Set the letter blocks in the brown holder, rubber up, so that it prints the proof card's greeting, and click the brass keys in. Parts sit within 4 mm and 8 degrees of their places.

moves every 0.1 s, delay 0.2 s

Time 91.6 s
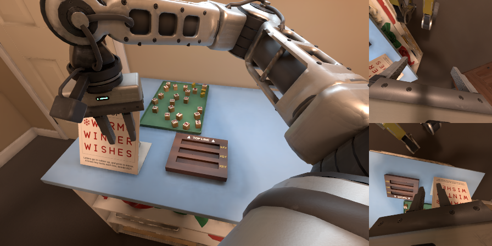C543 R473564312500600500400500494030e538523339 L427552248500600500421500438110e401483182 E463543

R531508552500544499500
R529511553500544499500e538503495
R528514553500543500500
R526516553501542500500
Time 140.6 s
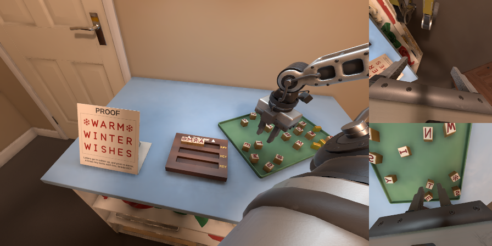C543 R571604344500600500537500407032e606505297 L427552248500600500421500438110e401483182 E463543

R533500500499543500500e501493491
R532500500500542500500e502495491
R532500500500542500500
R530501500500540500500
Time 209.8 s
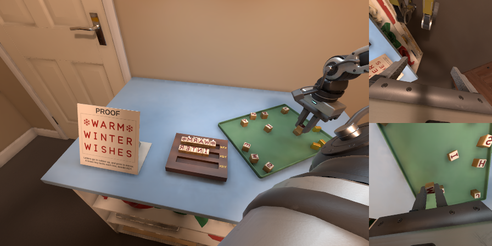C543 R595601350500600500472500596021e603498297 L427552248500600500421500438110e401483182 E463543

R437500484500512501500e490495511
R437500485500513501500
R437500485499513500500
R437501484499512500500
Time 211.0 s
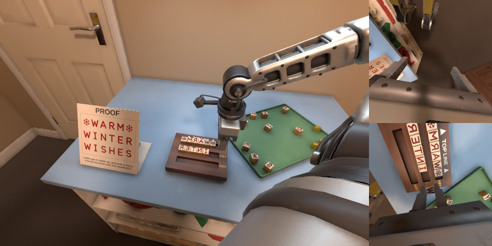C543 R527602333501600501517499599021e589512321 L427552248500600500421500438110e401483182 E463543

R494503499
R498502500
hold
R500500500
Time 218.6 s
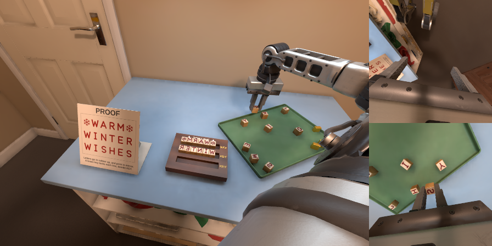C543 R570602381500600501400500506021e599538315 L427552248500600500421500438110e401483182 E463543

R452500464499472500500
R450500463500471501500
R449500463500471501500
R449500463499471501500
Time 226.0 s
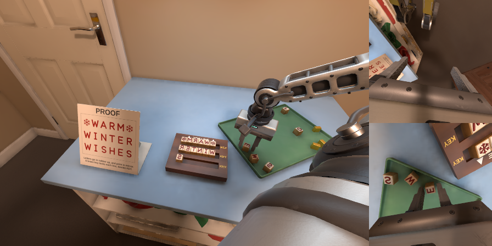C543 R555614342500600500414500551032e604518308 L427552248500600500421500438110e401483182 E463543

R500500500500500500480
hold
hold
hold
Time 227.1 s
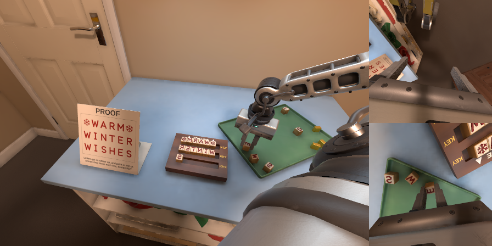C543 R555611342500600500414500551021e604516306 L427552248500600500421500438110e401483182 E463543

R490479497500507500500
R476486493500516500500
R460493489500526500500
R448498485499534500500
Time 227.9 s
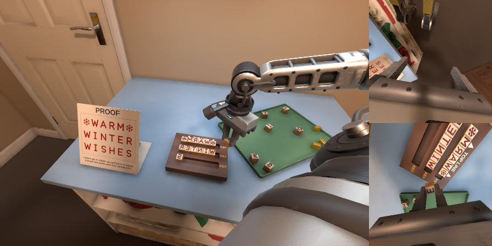C543 R528601334500600500458500591021e595540319 L427552248500600500421500438110e401483182 E463543

R451503486500533500500
R466505490500523500500
R480505494500514500500
R492504497
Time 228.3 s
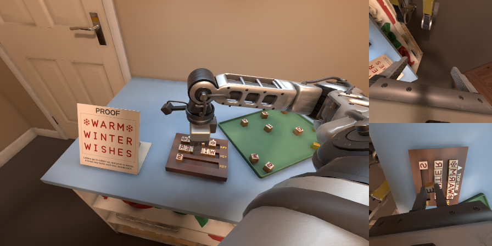C543 R506602327500600500510500600021e576559327 L427552248500600500421500438110e401483182 E463543

R498503499
hold
hold
hold
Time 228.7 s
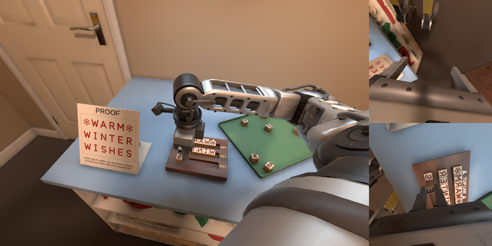C543 R502603326500600500518500598021e573560327 L427552248500600500421500438110e401483182 E463543

R500503499
R501506499
R501508500
R500509500
R500508500
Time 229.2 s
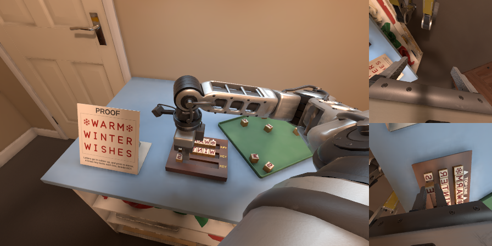C543 R503605326500600500518500598021e574561327 L427552248500600500421500438110e401483182 E463543

R500507500
R500506500
R500506500
R499505500
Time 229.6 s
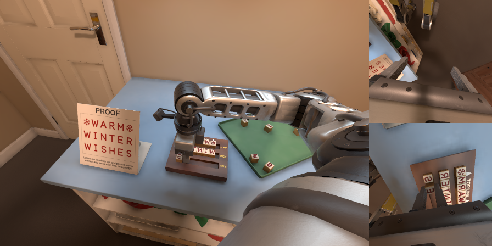C543 R503608326500600500518500598021e574562326 L427552248500600500421500438110e401483182 E463543

R498505500
R498505500
R499504500
R499502500
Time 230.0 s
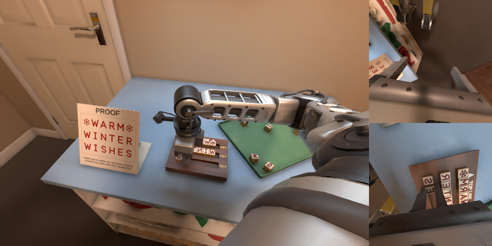C543 R502611326500600500518500598021e574563326 L427552248500600500421500438110e401483182 E463543

hold
hold
R500501500500501500514
R500501500500501500507
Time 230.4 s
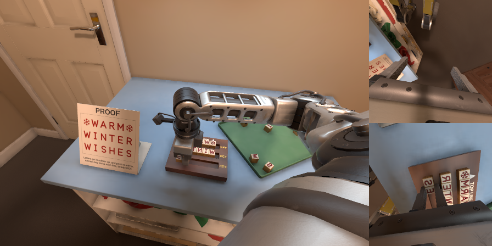C543 R502611326500600500518500598021e574563326 L427552248500600500421500438110e401483182 E463543

hold
hold
R500498500
R500494500
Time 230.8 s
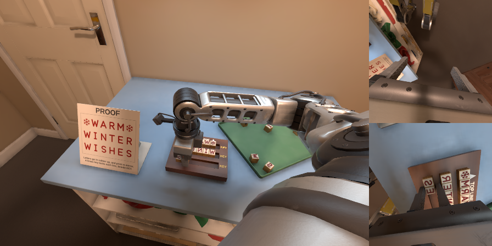C543 R502612326500600500519500598028e574563326 L427552248500600500421500438110e401483182 E463543

R500489500
R500484501
R504483503500501500504
R511487507500504500500
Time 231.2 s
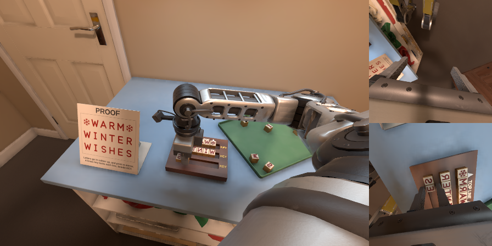C543 R502607326500600500519500598028e573562327 L427552248500600500421500438110e401483182 E463543

R522493515500510500500
R535498524500516500500
R545500531500521500500
R551500535500523500500
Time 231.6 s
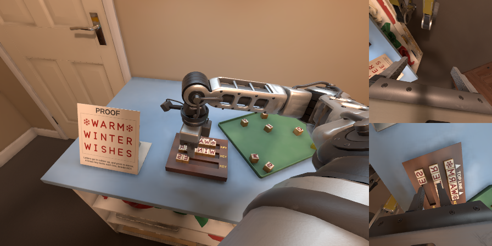C543 R511604333500600500532500595032e583555325 L427552248500600500421500438110e401483182 E463543

R553500537500524500500
R554499537500524500500
R554499537500525500500
R553500537500525500500
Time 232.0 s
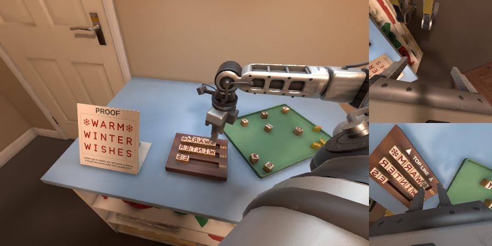C543 R534604349500600500564500577032e597537317 L427552248500600500421500438110e401483182 E463543

R553501536500524500500
R554500536501524500500
R554500537501524499500
R554500537500524499500
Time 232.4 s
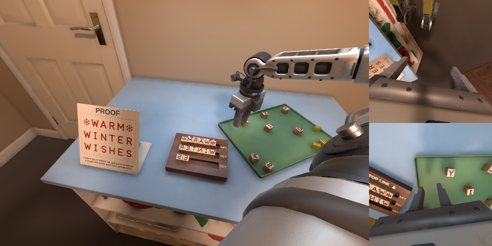C543 R557604365499600500587501549032e601526313 L427552248500600500421500438110e401483182 E463543

R551502535500523500500
R546503531500521500500
R535504524500516499500
R521505515500510499500
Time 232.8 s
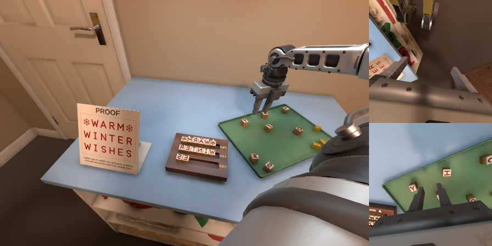C543 R579604380499600500599501516032e600530314 L427552248500600500421500438110e401483182 E463543

R510505508500505499500
R503504503
hold
hold
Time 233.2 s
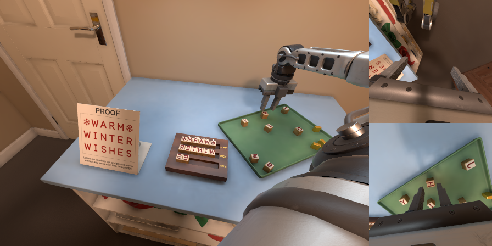C543 R585606385500600499600500506032e599535316 L427552248500600500421500438110e401483182 E463543

hold
hold
R500504499
R500508499501501500500
R500511500
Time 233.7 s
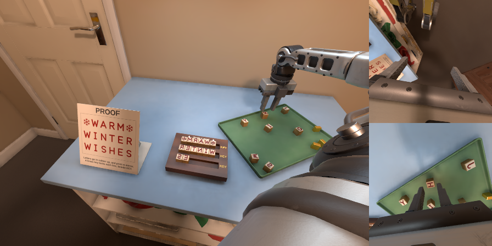C543 R585606385500600500600500506032e599535316 L427552248500600500421500438110e401483182 E463543

R500512500500500500500
R500512500
R500510500
R500506500
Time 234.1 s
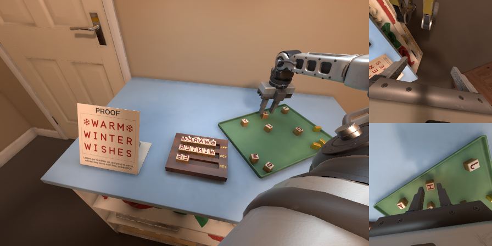C543 R585611384500600500600500506032e598536316 L427552248500600500421500438110e401483182 E463543

R500504500
hold
hold
R500500500500500500480
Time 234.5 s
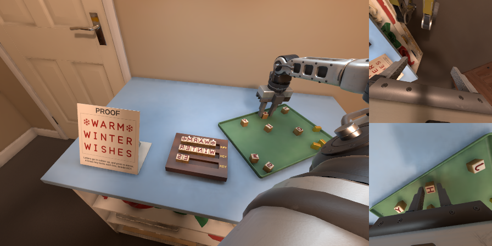C543 R585614384500600500600500506032e598537317 L427552248500600500421500438110e401483182 E463543

hold
hold
hold
hold
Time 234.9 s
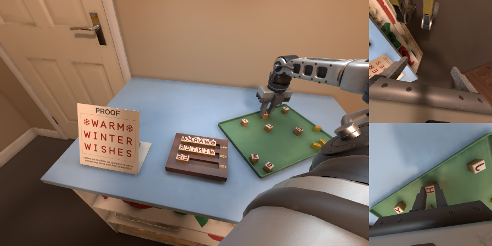C543 R585614384500600500600500506021e598537317 L427552248500600500421500438110e401483182 E463543

hold
R500496500
R500492500
R500484500
R499478500
R497476498500498500500
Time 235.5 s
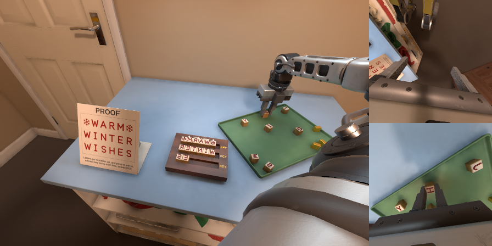C543 R585610384500600500600500506021e598536316 L427552248500600500421500438110e401483182 E463543

R492479493500496500500
R480485485500490500500
R467493475500484500500
R457498467499479500500
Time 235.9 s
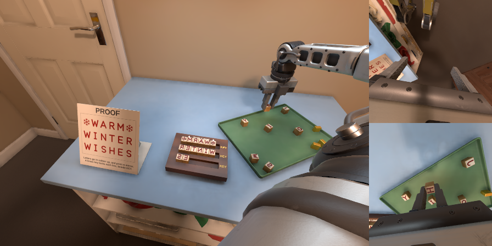C543 R580601381500600501599500513021e601529314 L427552248500600500421500438110e401483182 E463543

R451500463499476501500
R448500461499475501500
R448500461500474501500
R447500461500474501500
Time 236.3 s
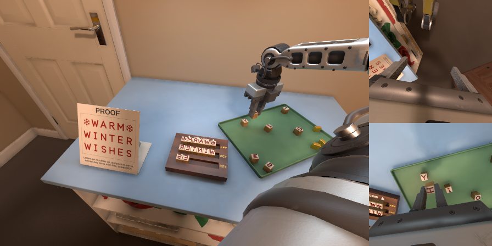C543 R560601365500600500589500546021e602523311 L427552248500600500421500438110e401483182 E463543

R447501461499474500500
R448501461499474500500
R448500461500475500500
R448500461500475500500e478543519
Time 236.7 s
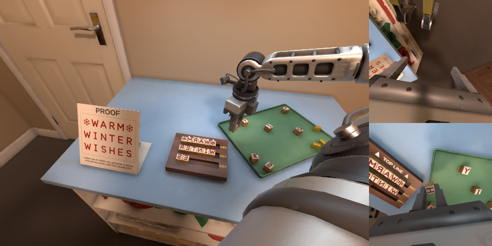C543 R538601348500600500564500577021e600531315 L427552248500600500421500438110e401483182 E463543

R449501462500475500500e470546520
R452501466500477501500
R459504469499480500500
R472505479499486500500
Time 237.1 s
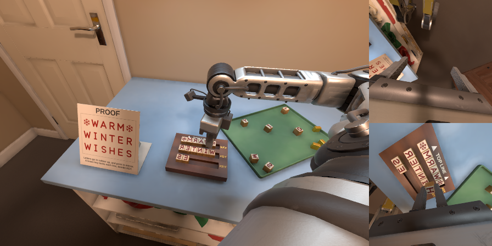C543 R516601332500600501532499595021e588550323 L427552248500600500421500438110e401483182 E463543

R484505488500492500500
R493504495
hold
R500501500
